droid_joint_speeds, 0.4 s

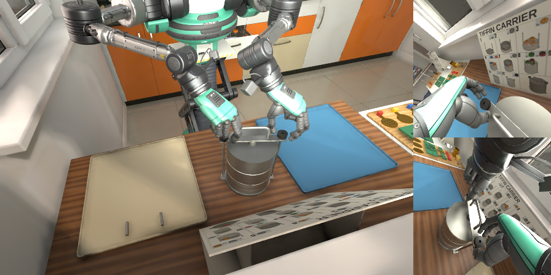R joints 106 49 -104 93 87 -46 15, 593 -148 208, 0 1 -100, 84 54 1, 34, tips 15 22 124, 24 71 125, 7 71 126, -10 40 66, -21 39 59. L joints 94 -3 -89 48 50 -93 94, 649 3 207, 1 0 -100, -72 -70 0, 35, tips 15 -22 125, 24 -72 126, 7 -72 125, -10 -40 66, -22 -39 60. Torso joints 255. Base. Camera 987 -325 624, -68 22 -70, 35 94 -5

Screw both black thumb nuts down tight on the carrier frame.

[0.01, 0.00, -0.02, 0.02, -0.07, 0.00, 0.09, 0.78, 0.000, 0.017, 0.001, 0.000, -0.021, 0.000, 0.000, -0.024, 0.000, 0.000, 0.000, 0.000, 0.000, 0.000, 0.000, 0.00, 0.00, 0.01, 0.00, 0.01, 0.02, -0.04, 0.80, 0.000, -0.023, 0.000, -0.002, 0.027, -0.002, 0.000, 0.022, 0.000, 0.000, 0.000, 0.000, 0.000, 0.000, 0.000, 0.000, 0.000, 0.000, 0.000]
